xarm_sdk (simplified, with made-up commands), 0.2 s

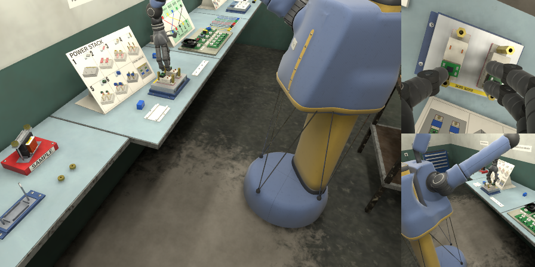R 766 -169 942, -16 11 -98, 18 98 8, 51, tips 0 -40 178, 15 34 178, -15 34 178. Base. Camera 751 1184 1579, -10 -77 -63, -99 11 3
arm.set_servo_cartesian([766.5, -169.4, 942.2, 175.4, -10.2, 170.4])
arm.set_gripper_position(286)
arm.move_thumb(0.0, -39.9, 178.5)
arm.move_index(15.2, 33.7, 178.2)
arm.move_middle(-15.2, 33.8, 177.9)
base.move(0.0, 0.0, 0.0)

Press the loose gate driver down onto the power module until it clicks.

arm.set_servo_cartesian([772.7, -156.5, 960.8, 173.5, -6.1, 181.0])
arm.set_gripper_position(293)
arm.move_thumb(0.0, -39.2, 176.8)
arm.move_index(15.2, 35.0, 178.1)
arm.move_middle(-15.2, 35.1, 177.8)
base.move(-0.1, -0.1, 0.0)
